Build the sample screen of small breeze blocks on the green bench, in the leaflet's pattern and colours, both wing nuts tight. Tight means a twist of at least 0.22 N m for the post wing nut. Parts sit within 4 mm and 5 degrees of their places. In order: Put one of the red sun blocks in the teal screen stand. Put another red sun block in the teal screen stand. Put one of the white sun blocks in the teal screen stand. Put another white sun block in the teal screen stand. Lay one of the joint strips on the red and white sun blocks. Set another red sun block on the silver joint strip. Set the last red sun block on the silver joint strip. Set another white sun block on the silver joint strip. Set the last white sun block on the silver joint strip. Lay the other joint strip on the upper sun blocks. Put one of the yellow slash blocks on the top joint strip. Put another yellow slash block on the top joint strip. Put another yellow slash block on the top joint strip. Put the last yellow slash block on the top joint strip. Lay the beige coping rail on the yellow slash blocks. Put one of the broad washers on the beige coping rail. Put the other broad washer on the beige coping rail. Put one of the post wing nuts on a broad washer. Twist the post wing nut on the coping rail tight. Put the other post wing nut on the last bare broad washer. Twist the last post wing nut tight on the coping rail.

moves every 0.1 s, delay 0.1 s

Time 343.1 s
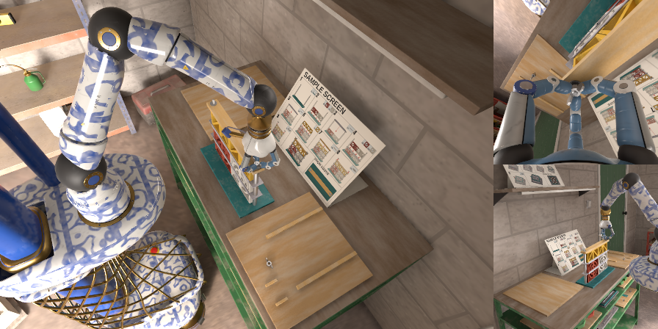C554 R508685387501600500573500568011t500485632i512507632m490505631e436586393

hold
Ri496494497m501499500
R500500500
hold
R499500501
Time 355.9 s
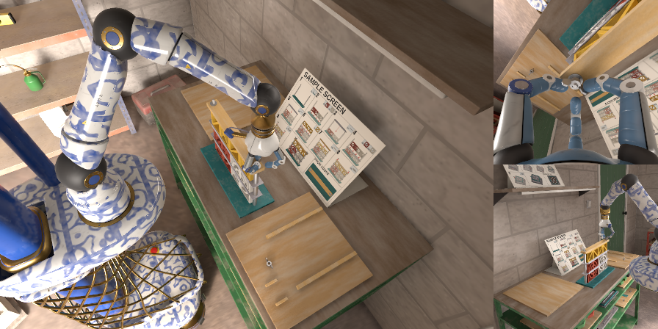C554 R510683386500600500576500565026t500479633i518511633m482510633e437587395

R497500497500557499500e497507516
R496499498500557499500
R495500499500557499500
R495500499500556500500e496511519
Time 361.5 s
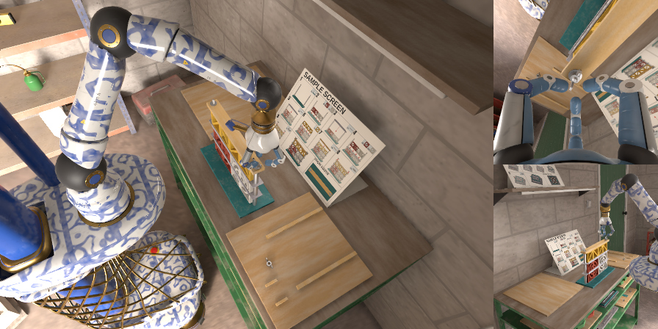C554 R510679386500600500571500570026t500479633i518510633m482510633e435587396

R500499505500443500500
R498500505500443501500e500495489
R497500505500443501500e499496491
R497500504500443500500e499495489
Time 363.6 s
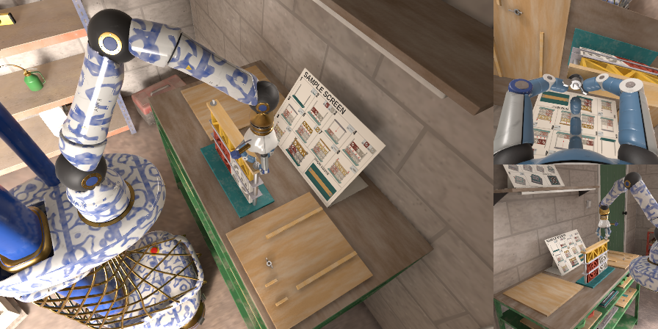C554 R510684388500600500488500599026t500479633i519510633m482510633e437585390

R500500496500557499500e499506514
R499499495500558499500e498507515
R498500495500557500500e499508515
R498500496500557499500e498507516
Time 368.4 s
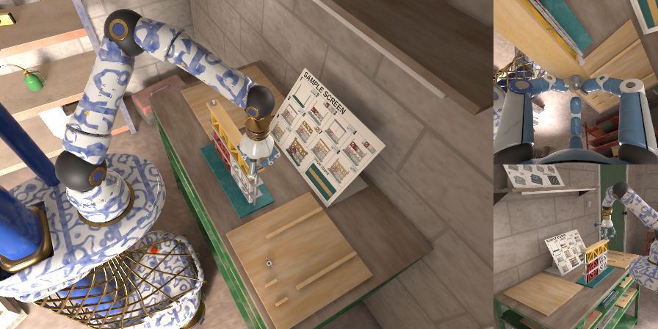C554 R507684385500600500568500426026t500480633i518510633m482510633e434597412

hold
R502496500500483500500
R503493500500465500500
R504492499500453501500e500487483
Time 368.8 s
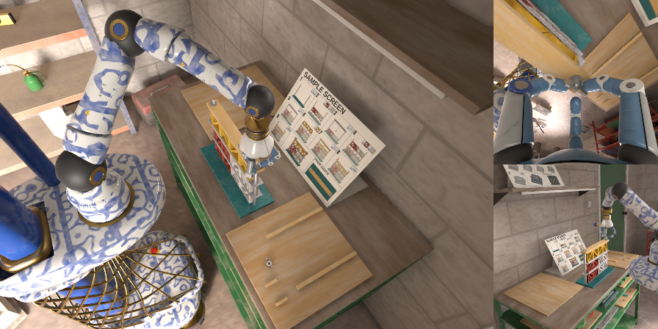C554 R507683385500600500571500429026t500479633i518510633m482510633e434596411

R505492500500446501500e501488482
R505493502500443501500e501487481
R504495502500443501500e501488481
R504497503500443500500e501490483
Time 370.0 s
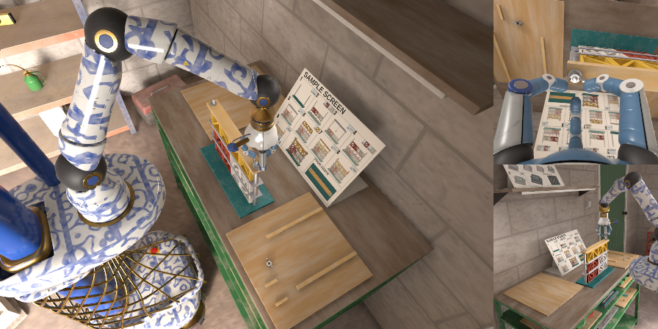C554 R510679389500600500480500598026t500479633i518510633m482510633e435584390

R496501502500444500500
R496505501500450501500
R497508500500462501500
R499510499500494500500
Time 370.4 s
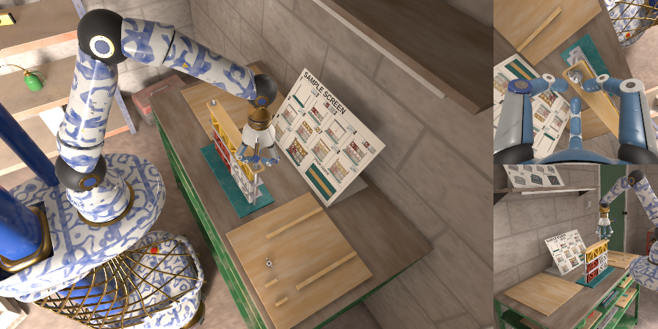C554 R508680390500600500414500551026t500479633i518510633m482510633e435582384

R502509500500526499500e503505510
R504506500500546499500e502506515
R504502499500554499500e501506514
R504500497500557499500e501506514
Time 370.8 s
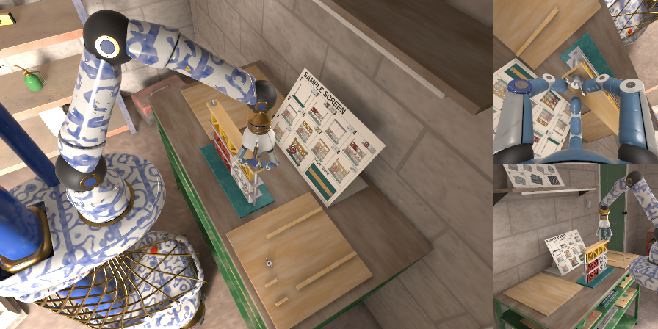C554 R509684390500600500429500571026t500479633i518510633m482510633e437584387

R504499497500558499500e501506514
R503499496500558500500i499500500e501506514
R501500495500557500500e501507514
R500500495500557499500i498500500e499507515
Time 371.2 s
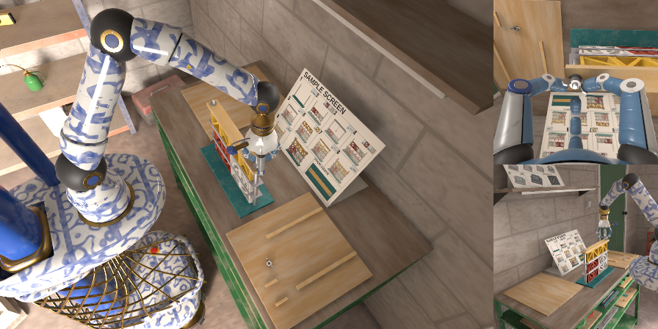C554 R510684388500600500510500599027t500479633i519510633m482510633e437586393

R499500495500557499500t500501500i498500499e499507515
R498500496500556499500e499507515
R497500496500557499500i500500499e498508516
R496499497500557499500e498510518
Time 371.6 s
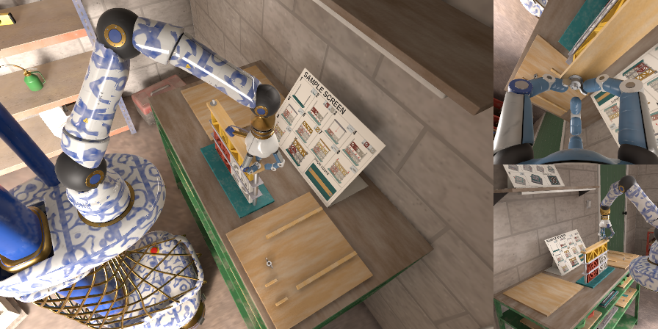C554 R510684386500600500583500556026t500479633i518510633m482510633e437589400

R496500498500557499500i501500500e498511518
R495500499500557500500e498512518
R495500499500556500500e498513519
R496500500500550499500t500499500e498512517
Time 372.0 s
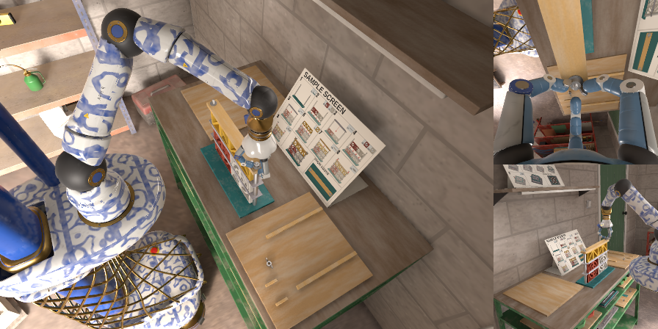C554 R508684385500600500596500471026t500480633i518510632m482510633e435594408

R497499501500538499500e498509513
R500496500500506500500
R503494500500474501500
R504492499500455501500
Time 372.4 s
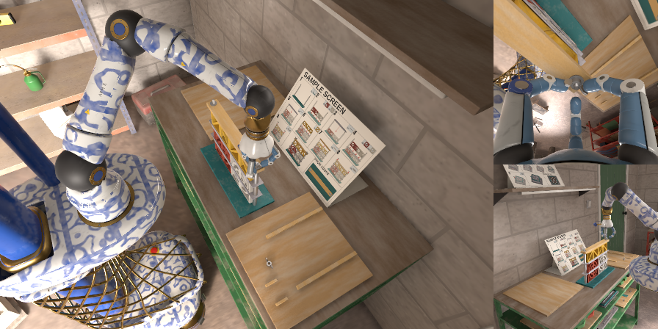C554 R507683385500600500572500430026t500479633i518510632m482510633e434597412

R504492500500446500500e500486481
R505493502500443500500e500488482
R505495503500442501500e501489482
R504497503500442501500e502490482
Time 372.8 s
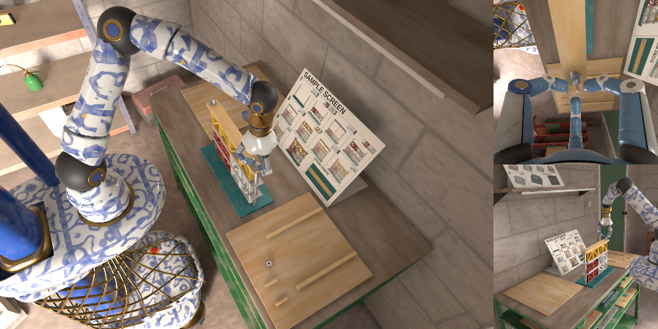C554 R509680385500600500600500500026t500479633i518510632m482510633e435591404

R502499503500443501500e501491483
R501499505500443500500
R501499505500443500500
R500500505500443501500e501494487
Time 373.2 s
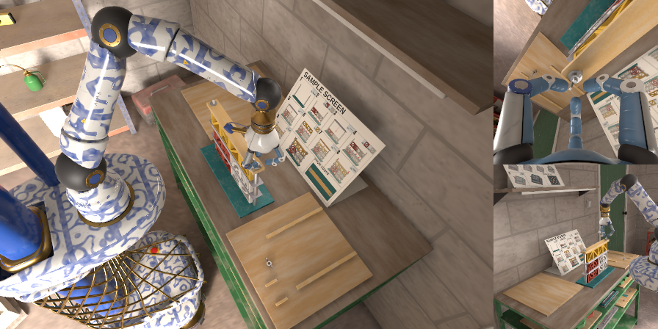C554 R510680387500600500563500578026t500479633i518510632m482510633e435587396

R499500505500443501500e500495489
R498500504500443500500e499495488
R497500503500443500500
R496500503500443501500
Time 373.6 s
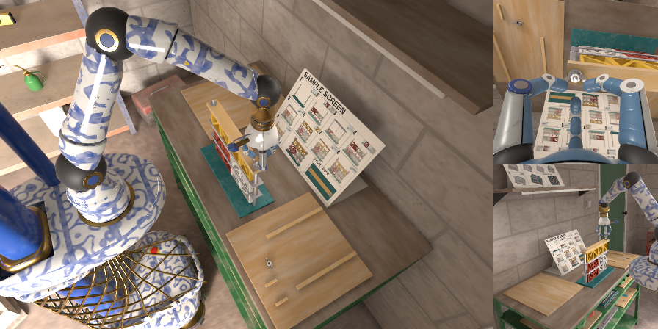C554 R510680389500600500480500598026t500479633i518510632m482510633e435584390

R495500502500444501500
R495504500500451500500
R496507500500460500500
R498506500500477500500
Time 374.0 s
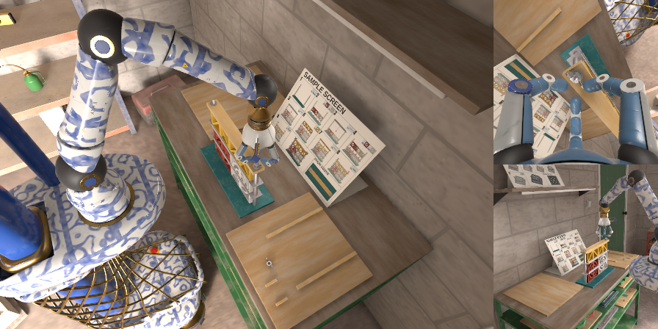C554 R508680390500600500414500552026t500479633i518510632m482510633e435582384

R500502500500492500500
hold
hold
R501505500500510500500e501503507
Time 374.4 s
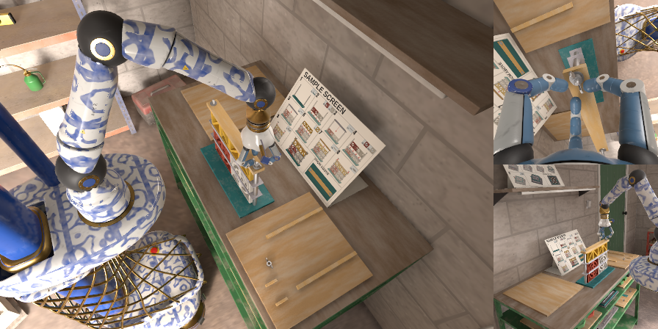C554 R507682390500600500405500532026t500479633i518510632m482510633e435582383

R501508500500521500500e503505510
R502506500500527500500e503504509
R503501499500531500500
R503500499500532499500
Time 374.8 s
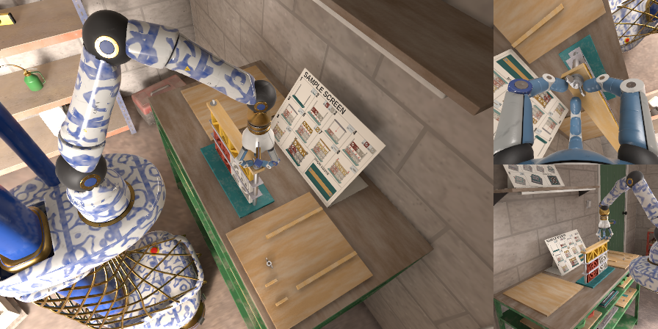C554 R508684390500600500417500556026t500479633i518510632m482510633e436583386

R502500499500532499500
R502500499500532500500
R503500499500532500500
R502500499500531500500i498501501
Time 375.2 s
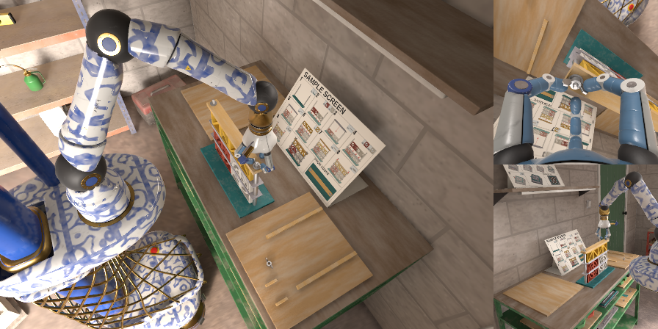C554 R509684389500600500454500589027t500479633i519510632m482510633e437584389

R502499498500532499500e500504510
R502500497500532499500t500501500
R501500498500532500500
R501500497500532500500i498500499
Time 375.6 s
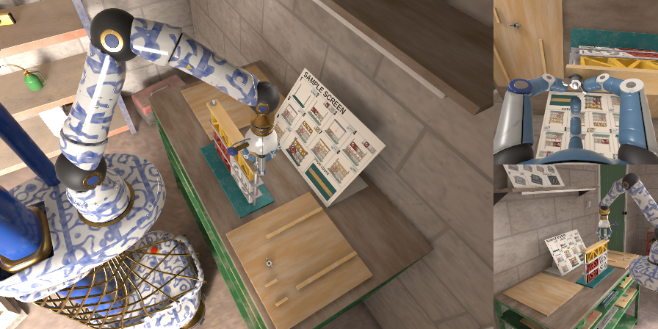C554 R510684388500600500502500600027t500479633i519511633m482510633e437586393

R501500497500532500500i498500499
R500500497500532500500e499505511
R499500497500532499500i498500499
R499500498500532499500t500500499
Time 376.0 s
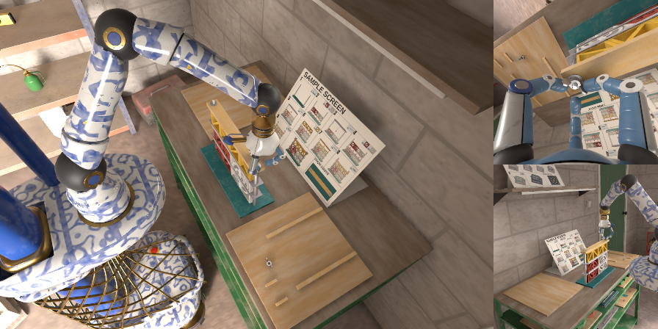C554 R510684387500600500549500587026t500479633i518511633m482510633e437588396

R499500497500532500500i498500499
R499500498500532500500
R498499498500532500500i499500499e499506512
R498499498500532500500
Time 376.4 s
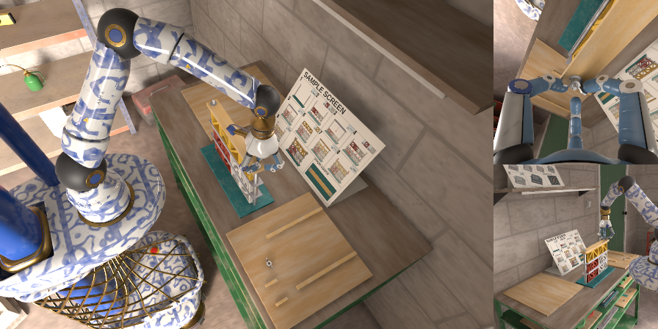C554 R510684386500600500585500553026t500479632i517511633m482510633e437590400

R498500499500532499500i500499499
R497500499500532499500
R497499499500532500500i501500500
R497500499500533500500t500500501e499509513
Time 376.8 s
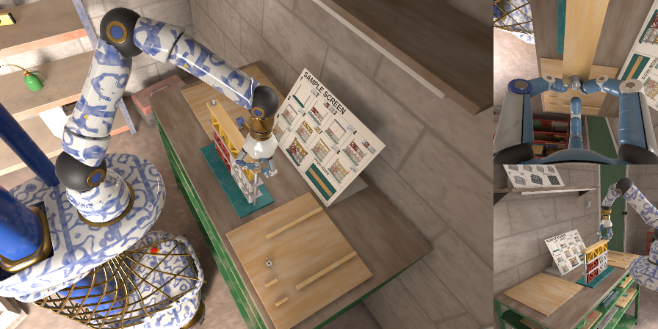C554 R509684385501600500600499506025t500479632i517510632m482510633e436592405

R497500499500533500500
R497500501500532500500i500500501
R498500501500532500500
R497500501500532500500t500499500
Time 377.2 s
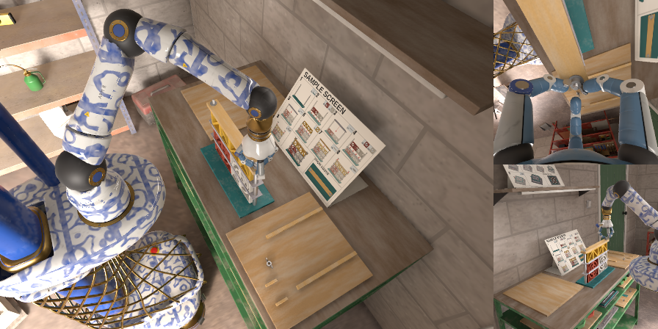C554 R508684384500600500590500457026t500480633i518511632m482510633e435595409

R497500501500532499500e498510513
R498500502499532499500
R498500502500531500500t500498501
R498500502500528500500i500500499
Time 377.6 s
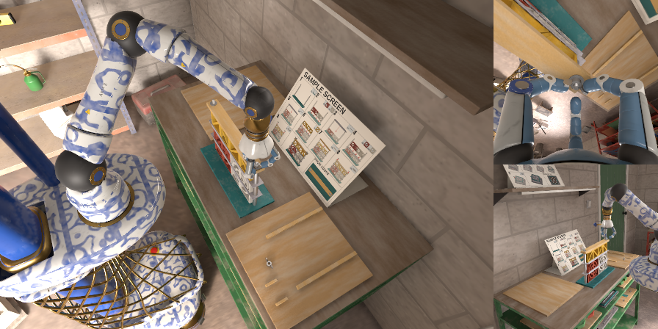C554 R507684385500600500559500419026t500480632i518511633m482510633e434599415

R499500502500523500500
R500500502500513500500
hold
hold
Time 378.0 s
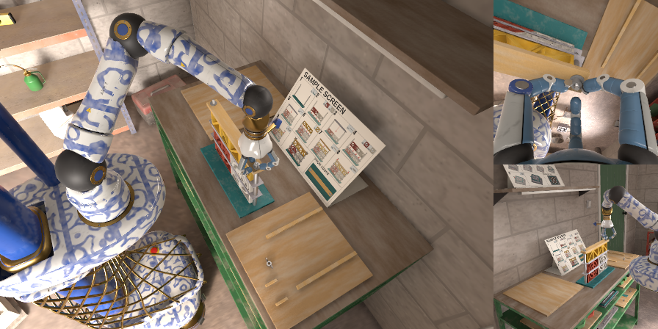C554 R506684385500600500529500404026t500480633i519511632m482510633e434602417

R502497499500483500500t500498500i499500500e500496496
R503493498500464501500
R504492498499453501500
R505492498500446500500t500501500e500483481
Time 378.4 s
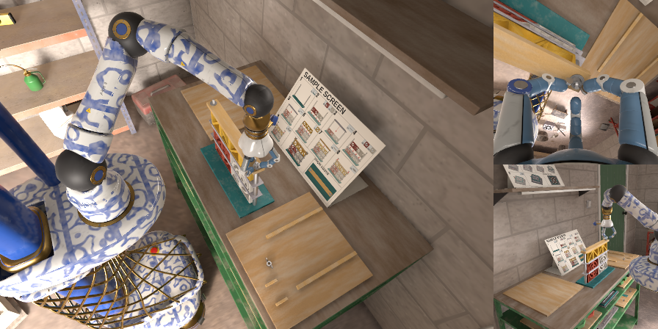C554 R507683385500600500553500415027t500478633i518511632m482510633e434599415

R505493500500443501500e501485480
R505495501500443501500e501486480
R504497501500443501500e501487481
R504498502500443500500e502489481
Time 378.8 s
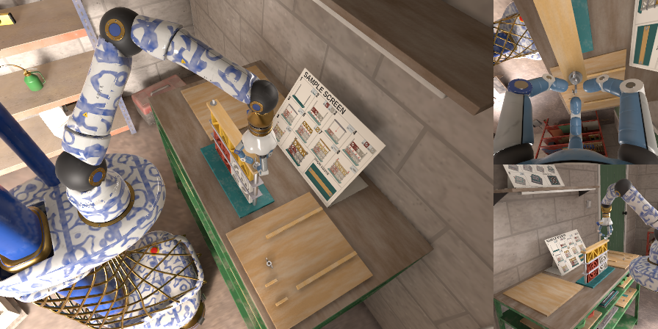C554 R509680385500600500599500484026t500479633i518511632m482510633e434592406

R504500504500443500500e502490482
R503500505500442501500e502492483
R501500505500443501500e501492485
R500500504500443500500e500492485
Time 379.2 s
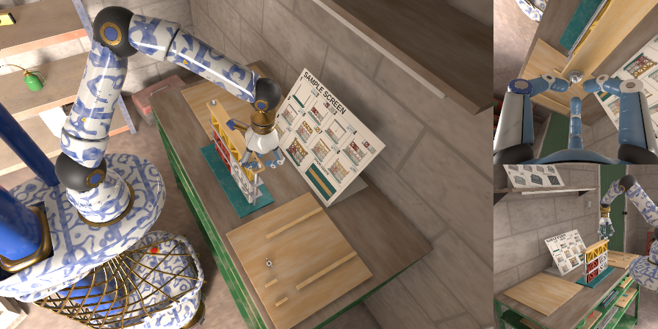C554 R510680386500600500575500567026t500479633i518511632m482510633e435588398

R499500504500443500500e500493485
R499500505500443501500e500494486
R498499505500443501500e500494486
R497500503500444501500e499494487
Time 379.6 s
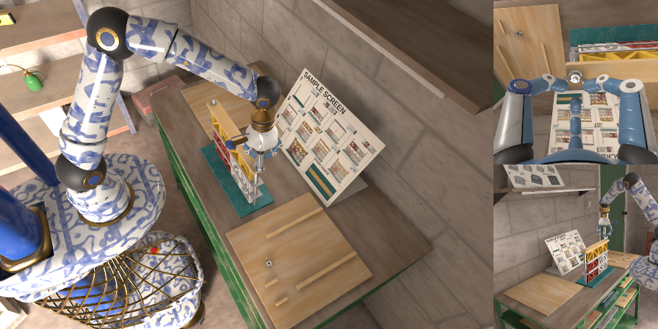C554 R510680388500600500496500600026t500479633i518511632m482510633e435585392

R496504502500450500500
R496508502500460500500
R498506501500477500500
hold
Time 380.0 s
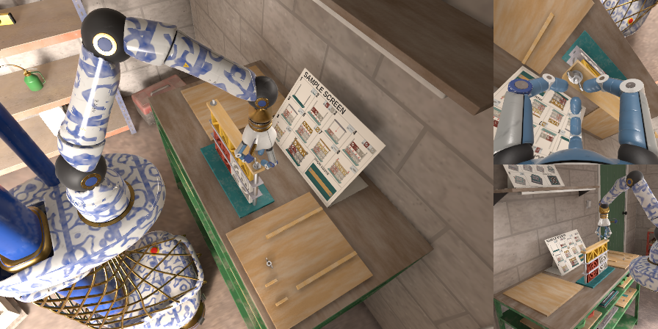C554 R509682390500600500429500570026t500479633i518511632m482510633e436583387

hold
hold
R500504499500510500500
R501508499500521500500
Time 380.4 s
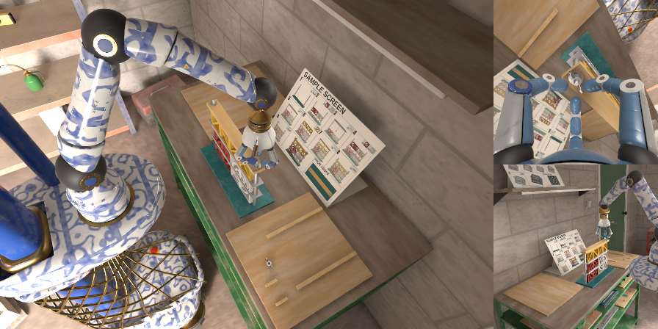C554 R508682390500600500424500565026t500479633i518511632m482510633e436583386

R502506499500528500500
R503501499500531500500e501505511
R502499498500533500500
R502500498500533500500
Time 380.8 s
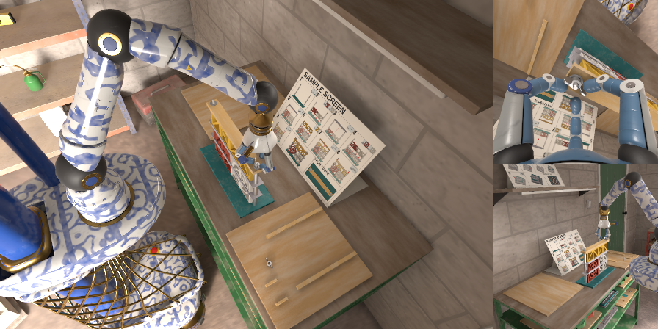C554 R509684389500600500455500589026t500479633i518511632m482510633e437585390

R502500498500533499500
R502500497500533499500
R501500497500533500500
R501500497500534500500e500506512
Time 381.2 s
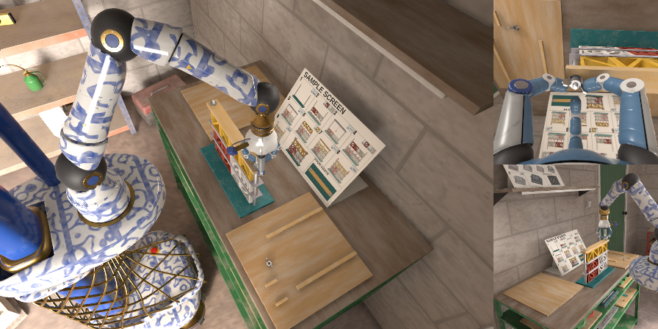C554 R510684388500600500505500600027t500479633i519510633m482510633e437586393

R500500497500534500500
R499500498500533500500
R499500498500533499500i497501500
R499500497500533499500
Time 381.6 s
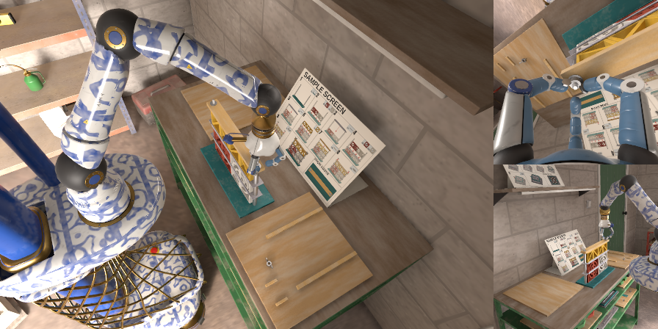C554 R511684387500600500554500584027t500479633i519510633m482510633e437588397

R498500498500533500500i497500499e499506512
R498500498500534500500
R498500499500533500500
R498500498500533500500t500500499
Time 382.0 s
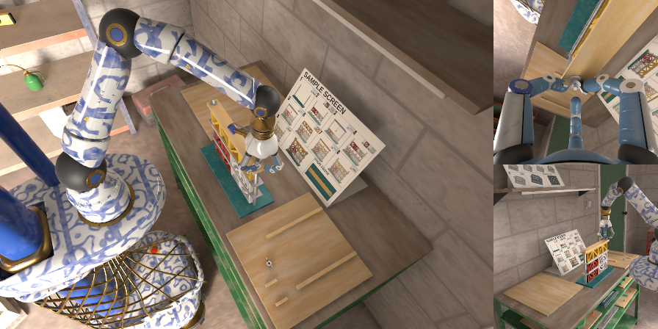C554 R510684386500600500588500547026t500479633i518511633m482510633e437591402

R497500499499534500500
R497499499499534499500e497507513
R497500500500533499500
R497500500500533500500
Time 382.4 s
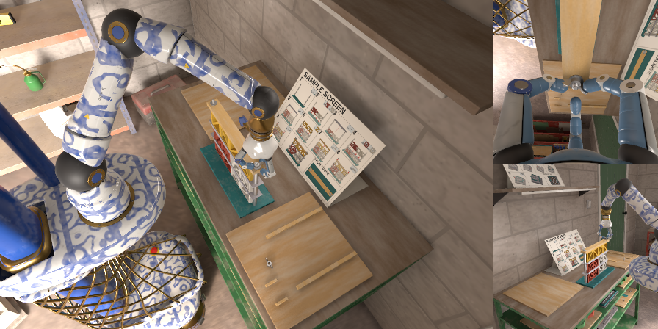C554 R509684384500600500600500498026t500479632i518511633m482510633e436593406

R497499500500534500500
R497499501500534499500t500500501e498509513
R497500502500533500500
R497500502500533500500
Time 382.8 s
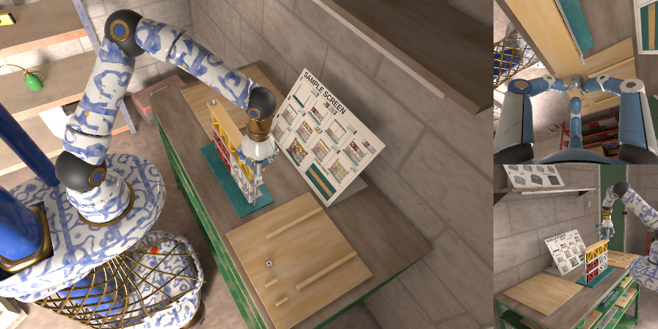C554 R508684384500600500586500449026t500479632i519511633m482510633e435596411

R498500502500534500500i496500498
R500500501500500500500t500499500
Rt500498500i489500496
Ri488500496
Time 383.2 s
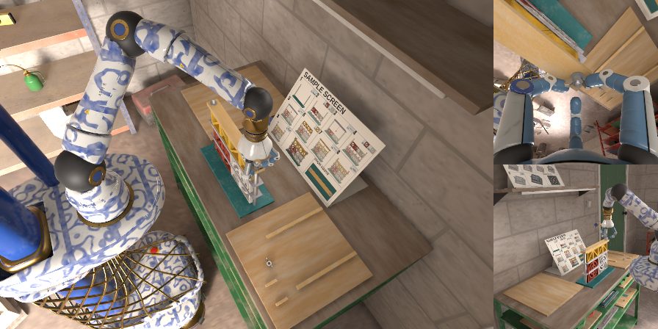C554 R506684384500600500567500426029t500481633i525510634m482510633e434598413

Rt500498500i489500496
R501500501t500498501i488500496
Rt500496501i488501496m499501500
R502498501500492500500t500493501i491503496m497502500
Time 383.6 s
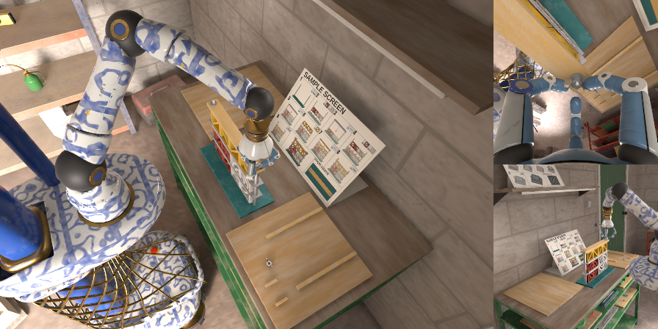C554 R507684384500600500571500429028t500480632i522510633m482510633e435597413

R504496502500479501500t500492501e502497495
R505488503500472501500t500492501i492503496e500493492
R504477502500470500500t500495500e496487487
R504481491500473500500i501500500
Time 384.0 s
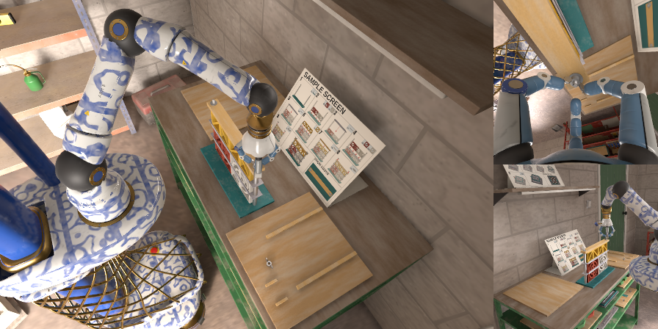C554 R508681385500600500590500456033t500472633i515514630m479512633e435595410

R506497476500477500500t500502499i506499502
R509513463500480501500t500504500i507499503
R510522453500480501500t500504500
R511528448500480500500i503500501e531509478
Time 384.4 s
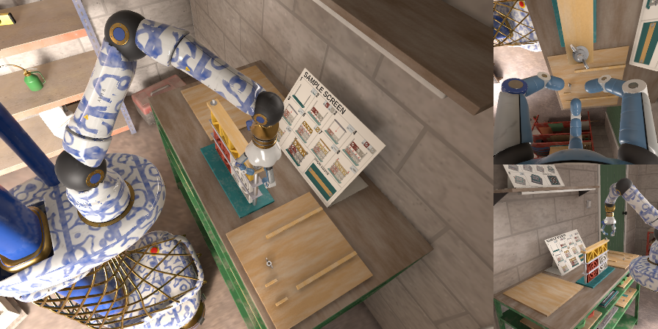C554 R511681373499600500599501490034t500474633i520513632m479512633e439592402

R511531446500480500500e533512477
R510535450500479500500e533514474
R509541455500478500500e532517474
R508547461500479499500e531521474
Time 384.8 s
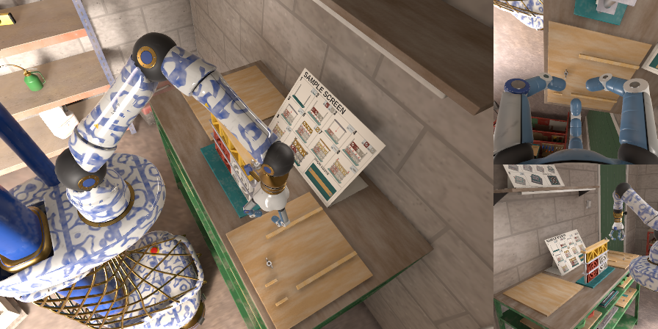C554 R516696350499600500598501522034t500475633i522513633m479512633e454597391

R507551467500479499500e529524475
R505549473499482499500
R504543480499486499500
R502538487500491499500
